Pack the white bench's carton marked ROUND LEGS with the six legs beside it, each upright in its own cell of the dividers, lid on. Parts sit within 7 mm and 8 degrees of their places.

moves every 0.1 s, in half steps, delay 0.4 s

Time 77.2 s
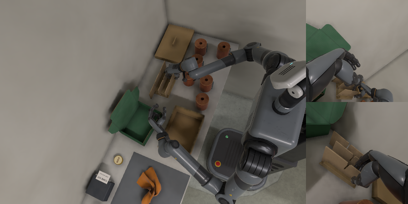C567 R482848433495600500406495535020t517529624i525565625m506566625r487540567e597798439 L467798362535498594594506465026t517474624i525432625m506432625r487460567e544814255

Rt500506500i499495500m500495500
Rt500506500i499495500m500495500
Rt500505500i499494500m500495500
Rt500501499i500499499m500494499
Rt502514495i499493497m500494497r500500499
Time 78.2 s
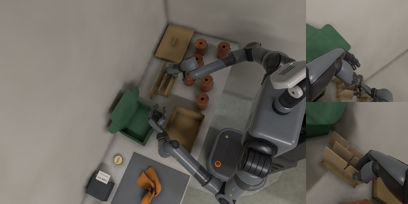C567 R482848433495600500406496535000t517540624i524555624m506554624r487540566e597798439 L467798362535498594594506465026t517474624i525432625m506432625r487460567e544814255

Rr500500497
hold
Rr500501497
hold
R500496500
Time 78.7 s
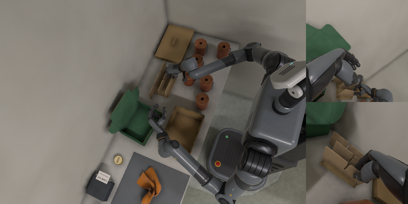C567 R482848433495600500406495535000t516541623i524555624m506555624r487540561e597799439 L467798362535498594594506465026t517474624i525432625m506432625r487460567e544814255

R500490500r500501498
R500474500
R500452500e497480517
R501430499
R501412499
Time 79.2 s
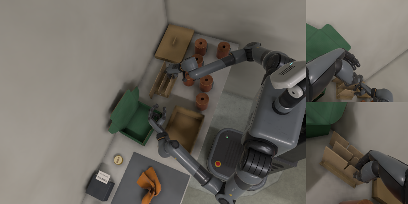C567 R482847432495600500406496535000t516541623i524555624m506555624r487542558e597798440 L467798362535498594594506465026t517474624i525432625m506432625r487460567e544814255

R500406497497498500500
R500410494496498501500
R500428489487500504500
R499448482479500507500
R499468476472500511500
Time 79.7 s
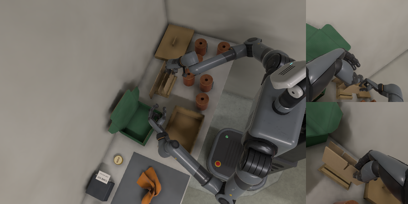C567 R482828432495600499406495534000t516541623i524555624m506555624r487542556e596792444 L467798362535498594593506465026t517474624i525432625m506432625r487460567e544814255

R499480470469500514500
R499484470466500514500
R499484470466500514500
R499484470466500514500
R499486470466500514500e520518489
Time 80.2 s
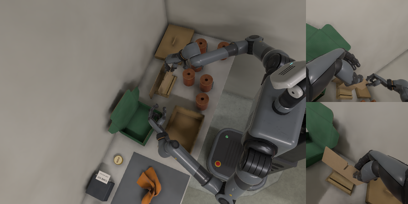C567 R482815426486597480407494535000t516541623i524555624m506555624r487542556e598792445 L467798362535498594594506465026t517474624i525432625m506432625r487460567e544814255

R499486470466500514500e520518486
R499486467466500514500e518522482
R499486467466500514500
R497488469466500514500
R499488470468500516500
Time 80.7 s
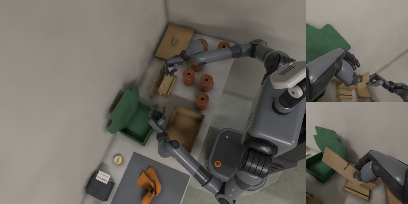C567 R481811417474583450407494537000t516541623i524555624m506555624r487542556e603797441 L467798362535498594593506465026t517474624i525432625m506432625r487460567e544814255

R499488470468500516500
R497488469466500514500
R497488466466500514500
R499490467466500514500
R499488467466500514500
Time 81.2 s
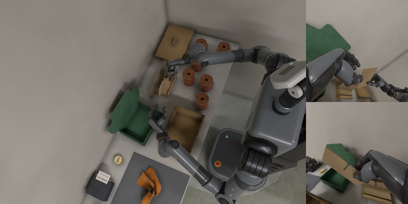C567 R480806407464559428408493540000t516541623i524555624m506555624r487542556e607804435 L467798362535498594593506465026t517474624i525432625m506432625r487460567e544813255

R497488466466500514500
R497488466466500514500
R496490467466500514500
R497490469469500514500
R497492475475500511500
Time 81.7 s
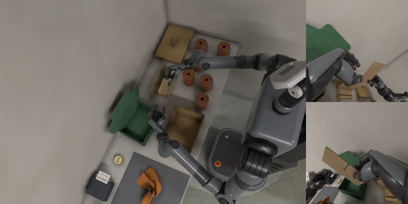C567 R479801398458528414409493542000t516541623i524555624m506555624r487542556e609810427 L467798362535498594593506465026t517474624i525432625m506432625r487460567e544813255

R499494482482500507500
R499496490490500504500
hold
R501500499
hold
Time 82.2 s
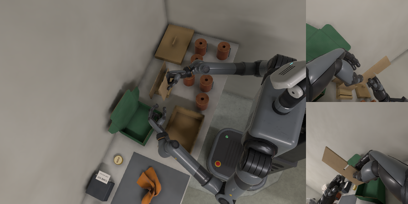C567 R478798390456500410410494543000t516541623i524555624m506555624r487542556e609814419 L467798362535498594594506465026t517474624i525432625m506432625r487460567e544813255

hold
hold
L501502510
L504504521501500499500
L506504537
L510506547503500500500
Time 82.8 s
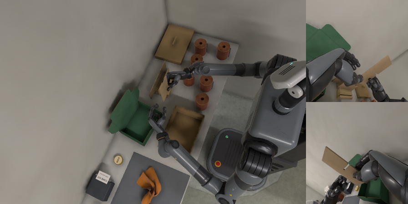C567 R478798389456499410410494544000t516541623i524555624m506555624r487542556e609815419 L467798362535498594594506465026t517474624i525432625m506432625r487460567e544813255

Rt507533483i499482492r500501500 L510504544
L511502537
L510500530
L509500525
L509500520
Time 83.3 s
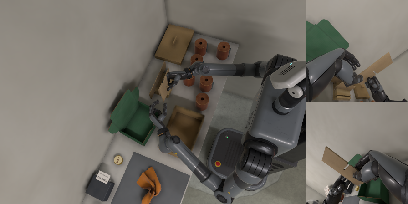C567 R478798390456499410410494544000t516541623i524555624m506555624r486542556e609815419 L469799371535497594593506465026t517474624i525432625m506432625r487460567e543815260

L506500514
hold
hold
hold
L500500500t500494500i499506500m500505500
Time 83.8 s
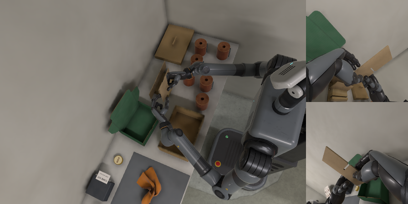C567 R478798390456499410410494544000t517541623i524556625m506555624r486543556e609815419 L471799378535497594593506465026t517474624i525432625m506432625r487460567e542816263

hold
Li499506500m500505500
Lt500495500i499506500m500505500
Lt500496500i499506500m500505500
Lt500496500i499506500m500505500
Lt500495500i499507500m500505500
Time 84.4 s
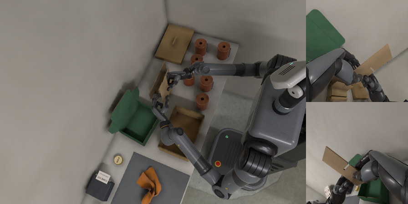C567 R478798390457499410410494543000t517541623i524556625m506555624r486543556e609815419 L471799378535497594594506465015t517469624i525437625m506437625r487460567e542816264

Lt500495500i499506500m500505500
Lt500495500i500503499m500506500
Lt501494497i499506497m500503498
Lt502481492i499512495m500507495r500500498
Lt504469485i499518492m500512492r500500497
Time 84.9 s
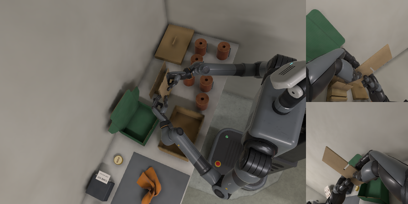C567 R478798389457499410410494543000t517541623i524556625m506555624r486543556e609815419 L471799378535497594594506465003t517464624i524445626m506444625r487460567e542816264

Lt505468483i498520491m500513492
Lt505468484m500513492r500500497
Lm500514492r500500497
hold
Lr500500497
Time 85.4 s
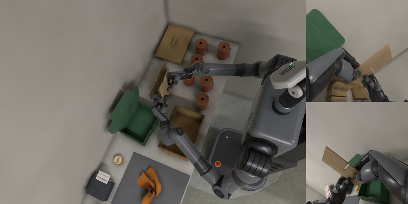C567 R478798389457499410410494543000t517541623i524555625m506555624r486543556e609815419 L471799378535497594594506465000t517461623i524446625m506447624r487460564e542816264

Rt503517493i499491496m500492496
Rt500499500i500499500m500499500
Ri500501500m500501500 Lr500499498
Rt500499500i500502500m500502500
Rt500500499i500503500m500502500
Rt500499500i500503500m500503500 Lm500513493r500499499
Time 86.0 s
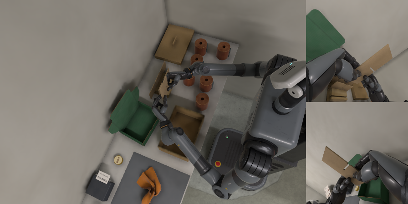C567 R478798389456499410410494544000t517539624i524556625m506555625r486543556e609815419 L471799378535497594594506465000t517461623i524446625m506447623r487460559e542816264

Rt500491500i501508500m500508500r500498504
Rt501485499i501510500m500511500r500497506
Rt501488500i501508500m500508500r500497507 Li498520490r500499499
Rt500494500r500499506
Rt500499500i500501500r500500504
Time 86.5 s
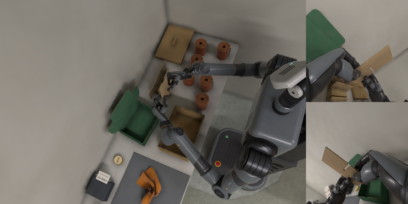C567 R478798390456499410410494544008t516536624i525561625m506560625r486543557e609815419 L471799378535497594594506465000t516461623i524446625m506447624r487458557e542816264

Rt500501500
Rr500500501
Rr500500501
hold
hold
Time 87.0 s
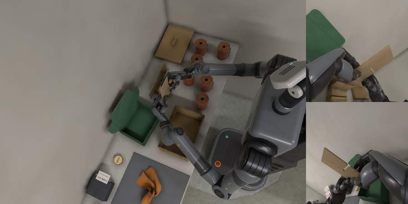C567 R478798390457499410410494543026t517525624i525568625m506568625r487540566e609815419 L471799378535497594594506465000t516461623i524447625m506447624r486457557e542816264

R503500506
R506500514
R513500530 L500500497
R523502548 L499500493
R526506562504500499500 L496500482499502501500
R519510566511500494500 L491500466497504506500
R506516562520500491500 L490502453494508511500
R490522552527500490500 L491502443492514520500
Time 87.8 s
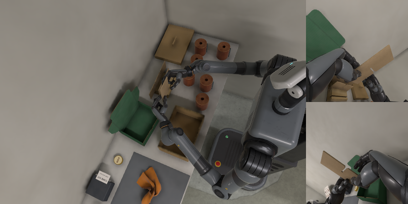C567 R481798398456499410410494544026t517525624i525568625m506568625r487540567e612814421 L471799377535497594593506465000t516461623i524447625m506447624r486457557e542816263

R480528545532500487500 L494500441489520525500
R477530542534500486500 L496500442486522528500
R477530542534500486500 L497500446487522530500
R477530542534500486500 L498500448487522530500
R476532541534500486500 L498500448486522528500
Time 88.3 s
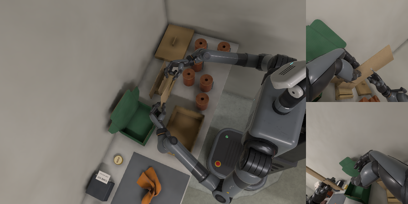C567 R481804412457520412410493542026t517525624i525568625m506568625r487540567e612808430 L469800364544508589588516455000t516461623i524447625m506447624r486457556e540813257

R476530541534500486500 L498500448486522528500
R477530540534500486500 L498502448486524528500
R477532540534502486500 L500502446486524528500
R477532540535502484500 L500500446487522530500
R476532538535500484500 L500500449487522530500
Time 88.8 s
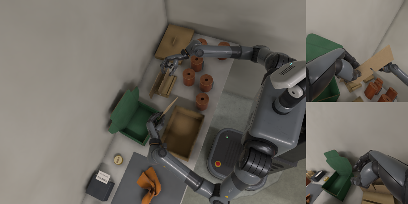C567 R475814424463552423408493539026t517525624i525568625m506568625r487540567e604800438 L469801349555533577570531436000t516461623i524447625m506447624r486457556e534808252

R476532538534500486500 L500500449486522528500
R476532538534500486500 L501502448486522528500
R476532538534500486500 L501500448486522528500
R479532535532500487500 L503500449486522528500
R483526528527502490500 L503502449486522528500
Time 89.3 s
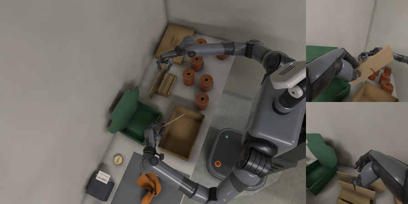C567 R468825437473580447407494537026t517525624i525568625m506568625r487540567e594795442 L469802333557559557543538418000t516461623i524447625m506447624r486457556e529802248

R489516520518502493500 L503502449486522528500
R493508510510500496500 L503500449486522528500
R497504503 L504500448486522528500t507469484i498520490m500513493e496472476
R500502500 L504502448486522528500
L504502448486522528500
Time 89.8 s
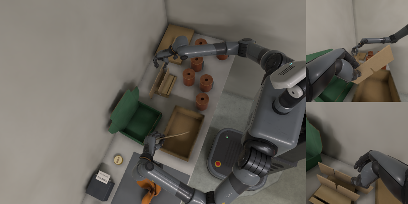C567 R464832445482593467407494536026t517525624i525568625m506568625r487540567e586791442 L469803318548579537515535407000t516461623i524447625m506447624r486457556e525795243

L504502448486522528500
L504504448486522528500
L504504448486522528500
L506502449486522528500e513464465
L504504450486522528500e517456458
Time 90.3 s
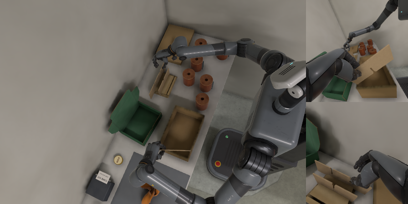C567 R464833445482593468407494535026t517525624i525568625m506568625r487540567e585791442 L469804302529594518487523404000t517461623i524447625m506447624r486457556e525789237

L506504452487520527500e518468467
L506502460490516521500e518482479
L503502472493512516500e513488487
L500502483e508496494
L500500494497502503500
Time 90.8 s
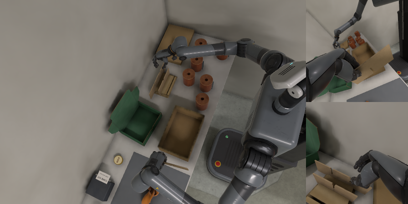C567 R464833445482593468407494535026t517525624i525568625m506568625r487540567e585791442 L469805289508600504466506406000t517461623i524447625m506447624r486457556e530781228

L500500500
L500500500
hold
hold
R500510500
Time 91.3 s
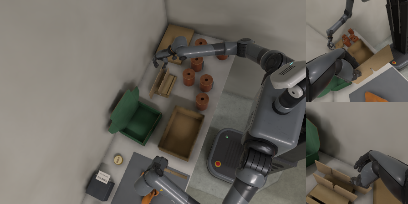C567 R464832445482593468407494535026t517525624i525568625m506568625r487540567e585791442 L469806285500600500460500408000t517461623i524447625m506447624r486457556e532779226

R499522501
R499536501501500501500
R499544501
R500544500
R500534500500502500500
R500528500
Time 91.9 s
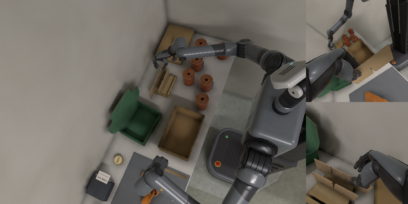C567 R463837445482593468407494535026t517525624i525568625m506568625r487540567e585792441 L469806285500600500460500408000t517461623i524447625m506447624r486457556e532779226

R501526499
R500520500
R500512500
hold
R500502500
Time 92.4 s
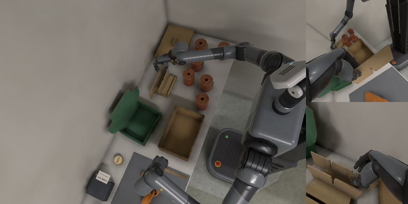C567 R464846445481593469407494536026t517525624i525568625m506568625r487540567e584795438 L469806285500600500460500408000t517461623i524447625m506447624r486457556e532779226

Lt506469484i498521490m500512494
hold
Rt500503500i500497500m500497500
Rt500505500i500495500m500495500
Rm500495500
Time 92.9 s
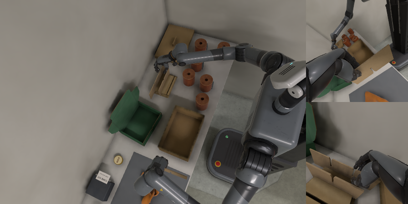C567 R463848445481593469407493536026t517525624i525568625m506568625r487540567e583796437 L469806285500600500460500408000t517461623i524447625m506447624r486457556e532779226

Rt500504500i500495500m500495500
Rt500504500i500495500m500495500
Rt500504500i500495500m500495500
Rt500504500i499495500m500495500
Rt500504500i499495500m500495500
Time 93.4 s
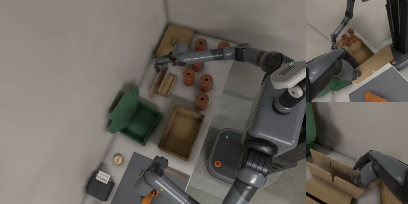C567 R463848445481593469407493536016t517530624i525563625m506562625r487540567e583796438 L469806285500600500460500408000t517461623i524447625m506447624r486457556e532779226

Rt500504500i499494500m500495500
Rt500504500i499494500m500495500
Rm500499500
Rt501512496i500494497m500494497r500500499
Rt503525489i499488494m500489493r500500497
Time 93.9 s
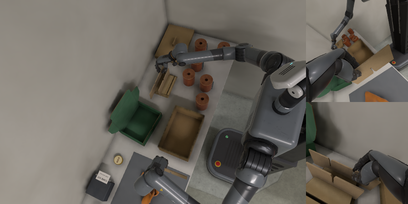C567 R463848445481593469407493536002t517536624i524555625m506554625r487540567e583796437 L469806285500600500460500408000t517461623i524447625m506447624r486457556e532779226

Rt505534482i499484491m500484490
Rt504531484r500500497
R501498501t504531484i499482492m500484491r500500497
R503490500r500500497
R501480499r500500497
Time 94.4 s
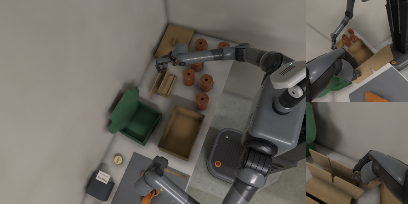C567 R463848445481593469407493536000t517539623i524553624m506553624r487540564e583796438 L469806285500600500460500408000t517461623i524447625m506447624r486457556e532779226

R500458500
R500436500t505531484m500483490r500501497
R501412499e506472525
R501398499e504466530
R501390499r500501499
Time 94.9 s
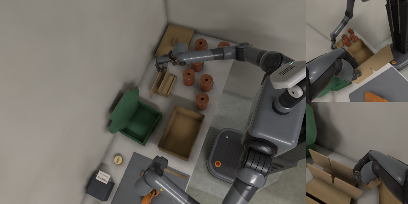C567 R463842446481593469407493536000t517539623i524553625m506553624r487540560e584795439 L469806285500600500460500408000t517461623i524447625m506447624r486457556e532779226

R503392494
R507406479
R515430459501498499500r500501499
R525456432
R535478411501500499500
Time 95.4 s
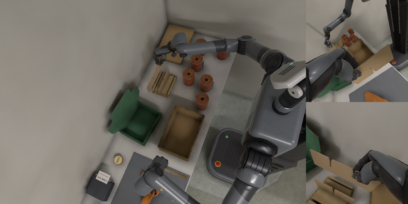C567 R464817445481593469407493536000t517539623i524553625m506553624r487542557e585787445 L469806285500600500460500408000t517461623i524447625m506447624r486457556e532780226

R539492398501500499500
R539496395501500499500
R538496394503500497500
R538496394
R539496392501500499500
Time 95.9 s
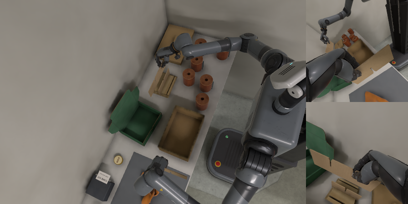C567 R472806423482594471407493536000t517539623i524553625m506553624r486543556e589788446 L469806285500600500460500408000t517461623i524447625m506447624r486457556e532780226

R539496395503500500500
R539496395e479516479
R539496395503500497500e472514477
R538494394
R539496392
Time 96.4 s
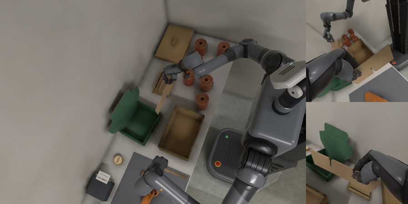C567 R483804394482595473407493537000t517539623i524553625m506553624r486543556e588794441 L469806285500600500460500408000t517461623i524447625m506447624r486457556e532780226

R539496392501498499500
R538496397503500497500
R532506411503500497500
R527520428
R518536456e497510483
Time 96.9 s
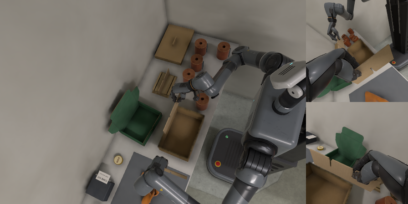C567 R492803368483595475407493536000t517539623i524553625m506553624r486543556e579799432 L469806285500600500460500408000t517461623i524447625m506447624r486457556e532780226

R508546480e510508499
R503540497500500500500
R501528501
R500514500
hold
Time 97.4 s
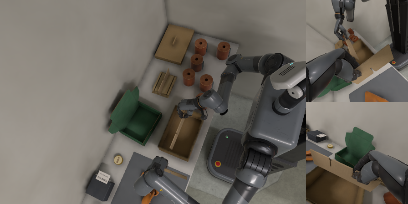C567 R498809352484596477407493536000t517539623i524553625m506553624r486543556e574802424 L469806285500600500460500408000t517461623i524447625m506447624r486457556e532780226

Rt506531485i498481491
R500500500
hold
hold
R501498501500498503500
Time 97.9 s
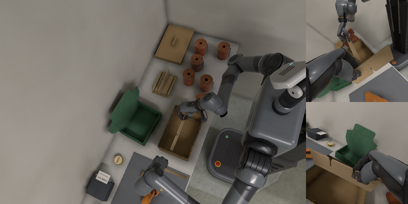C567 R498813352484596477407493537000t517539623i524553625m506552624r486543556e576803425 L469806285500600500460500408000t517461623i524447625m506447624r486457556e532780226

R503498503499496504500
R504512504 Lt505469484i498522489
R501524504
R499530501
R499528499
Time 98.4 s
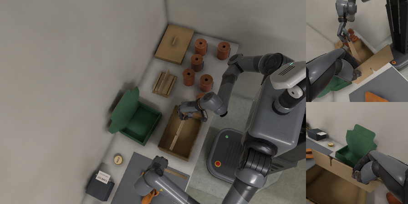C567 R499813352482595476407492535000t517539623i524553625m506552624r486543556e577803425 L469806285500600500460500408000t517461623i524447625m506447624r486457556e532780226

R499522496
R497516494499500501500
R500516497496500504500
R503522503494500503500
R504530507494500503500e525500514
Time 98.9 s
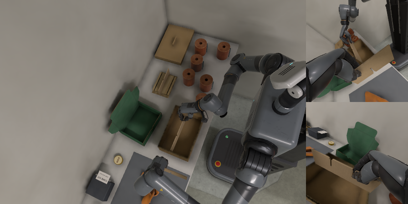C567 R498820352482595476407492535000t517539623i524553625m506552624r486543556e580805426 L469806285500600500460500408000t517461623i524447625m506447624r486457556e532780226

R503534508493500504500t505531484m500485491
R501542507493500504500
R503550506494500503500
R501560504
R500566503
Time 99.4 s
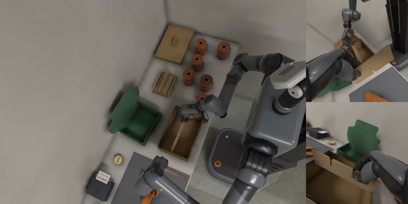C567 R499827352480594471407491535000t517539623i524553625m506552624r486543556e585805428 L469806285500600500460500408000t517461623i524447625m506447624r486457556e532780226

R501562501e514506497
R501554501
R501538501
R500524500
R500512500
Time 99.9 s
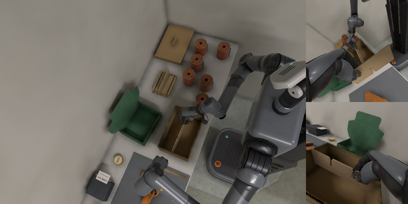C567 R499843353479593469407490536000t517539623i524553625m506552624r486543556e592808427 L469806285500600500460500408000t517461623i524447625m506447624r486457556e532780226

hold
R500502500
hold
hold
R500502500500498500500 L503500514501500501500
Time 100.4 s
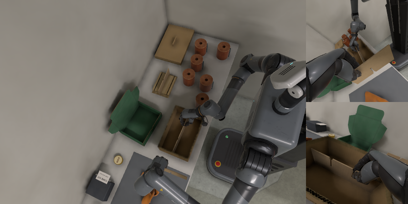C567 R499848353478592469407490536000t517539623i524553625m506552624r486543556e593809426 L469806285500600500460500408000t517461623i524447625m506447624r486457556e532780226

R501502499 L509502531
R503502500499498499500 L514504557504502501500
R503502500499498499500 L519504575506502503500
L521506589507502504500
L524506598508502506500
L526506599508500506500
L524508598507500504500
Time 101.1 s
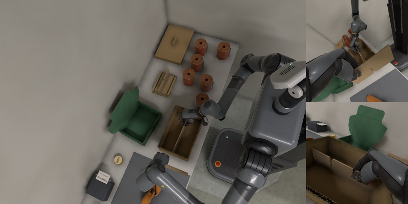C567 R499848353479592468406491534000t517539623i524553625m506552624r486543556e594808427 L472806296499600503459502409000t517461623i524447625m506447624r486457556e530782229

L523510593507502504500
L521510589507502504500
L516516569507500504500
L510522547506500503500
L506522523
